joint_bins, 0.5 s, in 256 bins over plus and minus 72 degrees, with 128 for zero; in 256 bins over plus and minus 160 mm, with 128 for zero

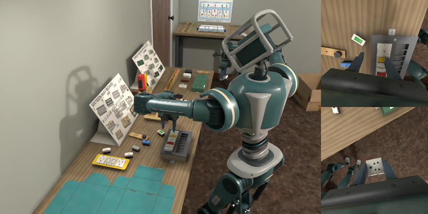R joints 98 51 -105 69 -82 82 -10, 555 -393 213, 2 1 -100, 43 -90 0, 44. L joints 89 41 -112 104 -96 68 2, 433 174 93, -1 -1 -100, -88 -47 1, 59. Torso joints 470. Base. Camera -600 961 1047, 69 -49 -53, -59 -81 -2

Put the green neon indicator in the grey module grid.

128 128 128 128 128 128 128 70 122 117 131 97 135 126 74 136 128 128 128 128
